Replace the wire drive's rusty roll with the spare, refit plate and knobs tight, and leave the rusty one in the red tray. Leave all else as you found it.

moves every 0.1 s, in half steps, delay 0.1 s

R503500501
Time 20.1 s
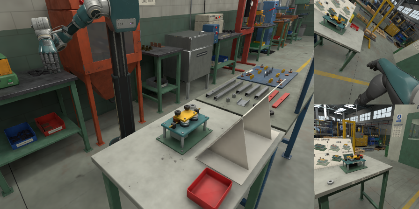C528 R369571485500600500547500412096t515488623i521606624m504606625r487607622l472604602e332555577

hold
Ri501500500r500489501l500498501
R501498502i502500500m501500500r500458494l502476507
Rm502500500r502437467l506446496
Rm502500500r503449447l507439468
Ri501500500r502476456l504462454
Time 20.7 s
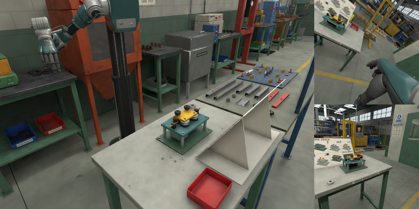C528 R368571485500600500547500412096t515488623i523605624m505606625r488563614l474578609e332555577

Rr501496479l502488463
Rl500500483
Rr500501495l501500494
B500499501
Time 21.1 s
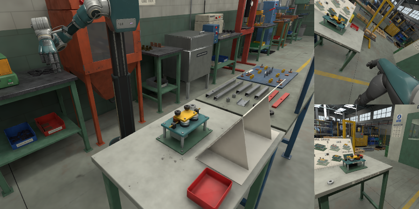C528 R368571485500600500547500412096t515488623i524605624m506606625r490539570l479539562e332555577

B502496504
Rr500500499 B504491509
B506486515
B508481520
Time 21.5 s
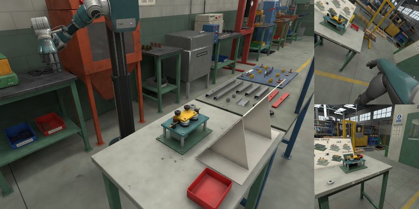C528 R369571484500600500548500412096t515488623i524605624m506606625r490540566l479539559e331555575

B510477524
B512474527
B514470531
B516466535
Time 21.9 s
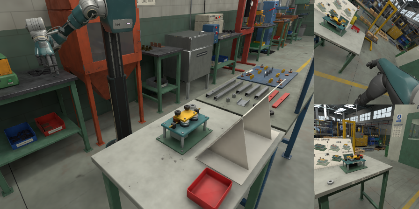C528 R371571472501600500553500415096t515488623i524605624m506606625r490540566l479539559e328555561

B518463540
B519460543
B520458545
B521455547
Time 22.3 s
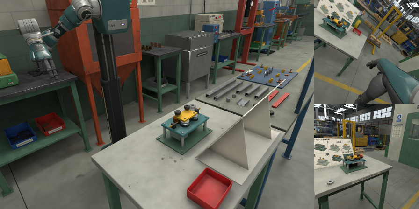C528 R377571453501600500562500422096t515488623i524605624m506606625r490540566l479539559e325555536

B522454550
B523452552
B524451553
B525449553
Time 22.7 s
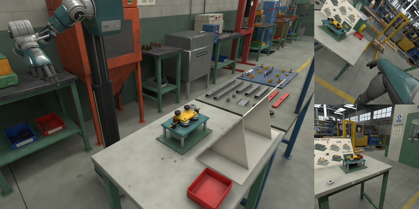C528 R388571430501600500573500431096t515488623i524605624m506606625r490540566l479539559e324555505

B525449554
B524449554
B524450554
B524451553
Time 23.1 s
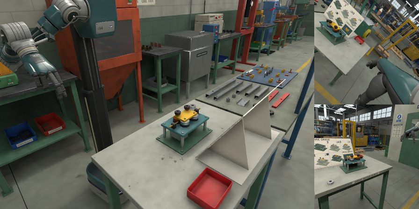C528 R403571406500600500582500443096t515488623i524605624m506606625r490540566l479539559e329555471

B524452551
B522454549
B521456547
B520458545
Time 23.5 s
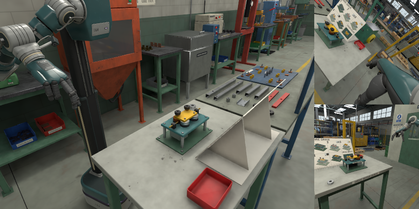C528 R421571386500600500590500456096t515488623i524605624m506606625r490540566l479539559e338555439

B519460542
B517463539
B515467535
B513471531
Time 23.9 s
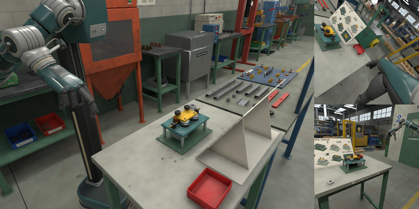C528 R439571371500600500595500467096t515488623i524605624m506606625r490540566l479539559e349555414

B512474527
B510478523
B508482519
B506487514
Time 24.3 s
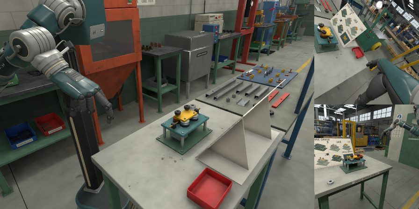C528 R451571363500600500597500475096t515488623i524605624m506606625r490540566l479539559e358555398

B504492509
B501496504
hold
hold
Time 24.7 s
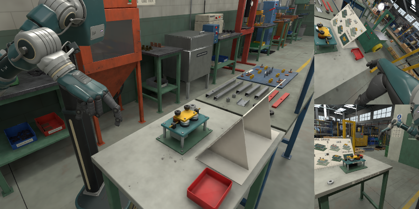C528 R456571360500600500598500478096t515488623i524605624m506606625r490540566l479539559e362555393

hold
hold
hold
hold
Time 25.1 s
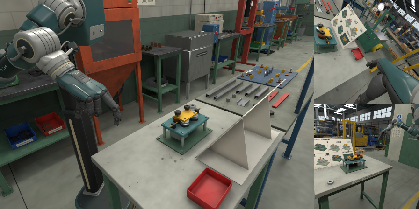C528 R455571361500600500598500478096t515488623i524605624m506606625r490540566l479539559e362555393

hold
hold
R499504503
R501512502e500514500
R501526502e502526499
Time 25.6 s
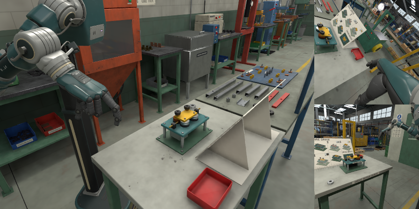C528 R455571361500600500598500478096t515488623i524605624m506606625r490540566l479539559e362555393

R501536502e500538500
R499546503e499542503
R500552504e497546503
R500550504e499546503
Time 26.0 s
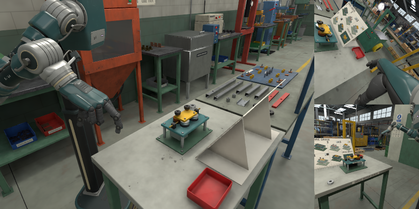C528 R455579360500600500598500478096t515488623i524605624m506606625r490540566l479539559e362562393

R501544502e500544500
R501542502e500544500
R501540502e502544499
R500540504e500544500
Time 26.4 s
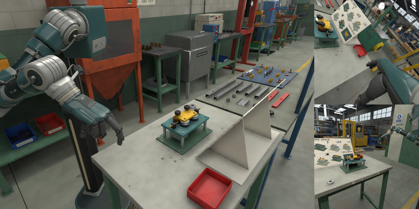C528 R455589360500600500598500478096t515488623i524605624m506606625r490540566l479539559e362571393

R499542503e500544500
R499546503e500544500
R501542502e501544497
R501544502e502546499
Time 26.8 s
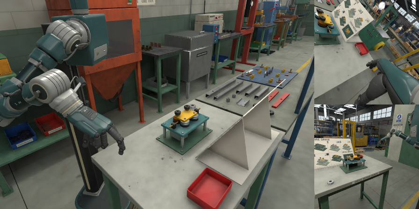C528 R455598360500600500598500478096t515488623i524605624m506606625r490540566l479539559e362580393

R501544502e500544500
R501544502e500544500
R499542503e500544500
R499542503e500544500
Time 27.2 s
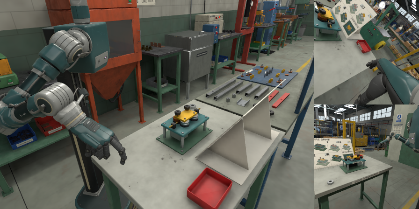C528 R455607360500600500598500478096t515488623i524605624m506606625r490540566l479539559e362589393

R502540504e500544500
R502540504e502542499
R501538502e501540497
R499530503e502538495
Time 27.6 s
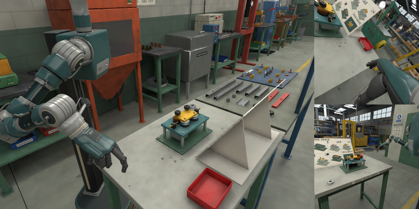C528 R455616361500600500598500478096t515488623i524605624m506606625r490540566l479539559e362598393

R499518503e502528495
R501506502
hold
R501500502
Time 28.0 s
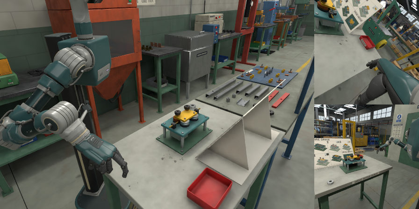C528 R455620361500600501598500478096t515488623i524605624m506606625r490540566l479539559e362604392

hold
hold
R516496521500516500500t500503501i500494501m500497500
R535490543500536500500t500509501i500488501m500491500e521512493
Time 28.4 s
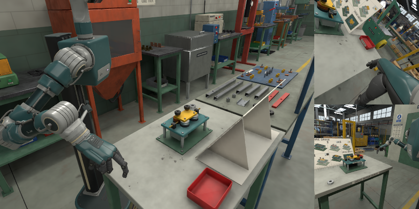C528 R455620361500600500597500477096t515488623i524605624m506606625r490540566l479539559e362604392

R557482568500558500500t500512501i500486501m500488500e557530485
R570478582501572502500t500512500i500488500m500488500e588524462
R570476580500570500500t500511500i500489500m500488500e600500444
R559480567498560501500t500513500i500489500m500488500e599482437
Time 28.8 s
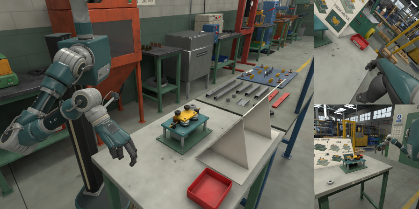C528 R467616375500600501580501440075t515501624i524589626m506593625r490540566l479539559e372608389

R552484560500552500500t500512500i500496500m500488500
R545486554500544500500t500505500i500495500m500495500
R532490541500532500500t500504500m500496500e581486474
R523492531502520499500t500504500m500498500e552472474
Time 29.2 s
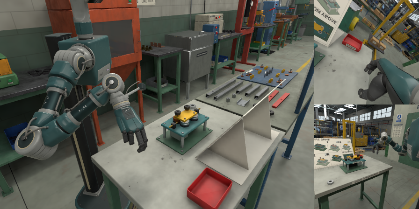C528 R478613386500600500554500416053t515513624i524580626m506581625r490540566l479539559e395604377

R517492527502516499500t501522496i499489498m500489497r500500498l500501498e537442461
R516494526502516499500t500501500i500499500m500499500r500499500l500501500e536420453
R517494523501516502500i500502500r500500501l500500501e538410454
R515496524501516502500r500500501e541414464
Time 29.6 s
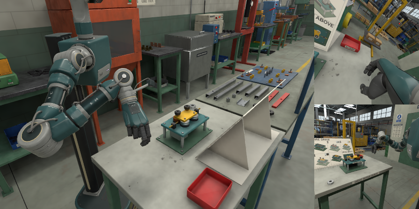C528 R482611391501600500544500410037t515523623i523574625m506576624r490540566l479539559e405594370

R515494524502518499500e542418472
R513496523502518499500e541422479
R514496522503518501500t500499500e544426485
R514494522501518502500e549430491
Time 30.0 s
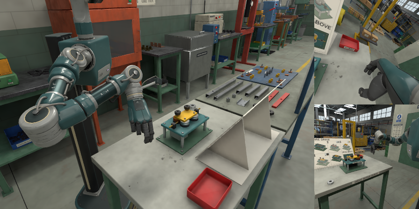C528 R485610395500600500532500405048t515515624i523578625m506579625r490540566l479539560e415578364

R518494525500518500500e554432497
R519492527500520500500e555430501
R519492527500520500500e557438509
R519492527501520502500e553446511
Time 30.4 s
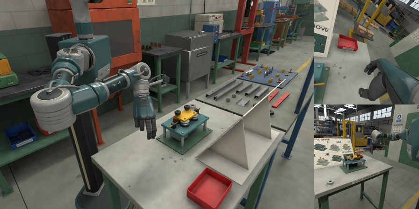C528 R489609400500600500519500402049t515515624i523578625m506579625r490540566l479539560e427564364

R519492527501520502500e553456515
R521490526500520500500
R521490526500520500500
R521492528500520500500
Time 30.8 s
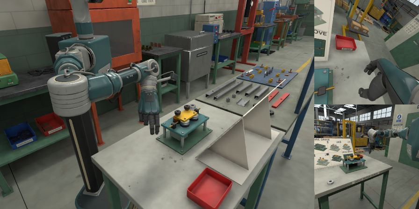C528 R494607405500600500505500400049t515515624i523578625m506579625r490540566l479539560e438555367

R540484550500540500500e582432546
R567474579498564501500e625412586
R570470582498566501500e614428591
R547480560498548501500e568464563
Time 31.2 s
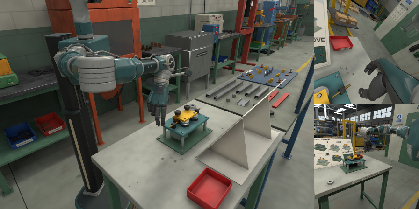C528 R504604416500600500472500404049t515515624i523578625m506579625r490540566l479539560e456544377

R525486535500532500500e539480542
R518488529500526500500e532472541
R523490536503526501500e532422565
R526490537501528502500e526388587
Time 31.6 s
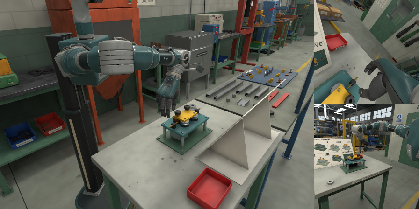C528 R510601424499600500450500414049t515515624i523578625m506579625r490540566l479539560e467537389

R532484536499532498500e526388605
R536484541499536498500e528416615
R533490540500532500500e527452598
R522502529500518500500e522488558
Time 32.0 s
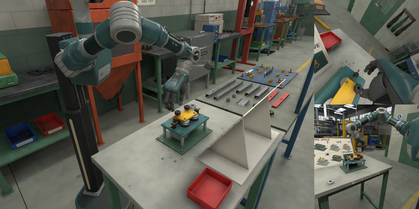C528 R518598432500600500431500428049t515515624i523578625m506579625r490540566l479539560e473516409

R509510516e514506522
R501510506
hold
hold
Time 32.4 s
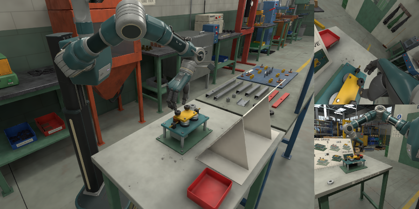C528 R520600434500600500428500431049t515515624i523578625m506579625r490540566l479539560e476514417

hold
R499500503
hold
R495502502
R491504504e500494509
